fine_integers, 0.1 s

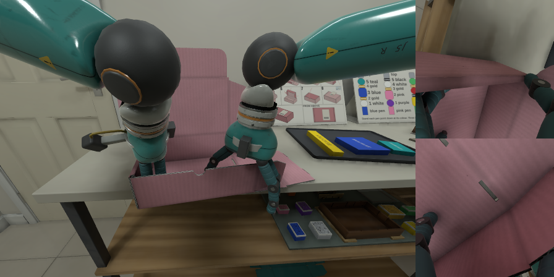R 439 -66 828, 5 9 -99, -49 -87 -10, 126, tips 0 -74 145, 12 71 146, -12 71 147. L 478 127 869, 54 29 -79, 72 33 61, 94, tips 0 62 144, 12 -52 145, -12 -47 147. Base. Head 0 25. Camera 197 -1 1053, 91 0 -42, 0 -100 0
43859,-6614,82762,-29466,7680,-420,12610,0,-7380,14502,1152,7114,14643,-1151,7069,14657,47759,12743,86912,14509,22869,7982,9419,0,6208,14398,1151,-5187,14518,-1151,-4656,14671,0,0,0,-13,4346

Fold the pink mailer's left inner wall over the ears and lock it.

43693,-7524,81038,-30257,8094,31,11259,0,-4601,15111,1151,7058,14676,-1152,7059,14665,47574,13762,84928,15179,22420,8512,7981,0,4757,14567,1151,-4535,14697,-1151,-4620,14671,-1,4,-3,-17,4347
